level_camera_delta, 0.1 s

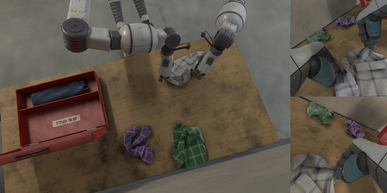R 77 1160 480, 0 100 3, -30 3 -95, 0, tips 20 49 154, 28 69 155, 5 63 155. L 247 1157 503, -24 97 7, 31 0 95, 0, tips 22 -47 154, 31 -63 155, 6 -63 154. Base. Camera 2020, -3 96 29, 100 4 0

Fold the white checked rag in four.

R500499499500500500501t505534485i500478490m502490494 L500499499500499500500t504464484i497522490m500509495 B500500500
